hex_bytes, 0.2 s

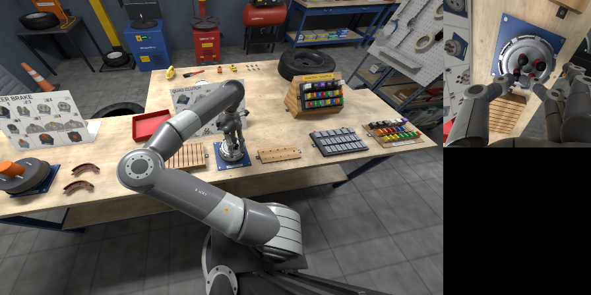R 36 618 493, 0 100 0, 43 0 -90, 6, tips 0 -16 175, 30 95 176, 0 13 177, -30 94 176. Camera 746, 0 82 58, 100 0 0

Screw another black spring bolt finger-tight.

80080080080A80B9EEFFF800800800800800800800800800800800800
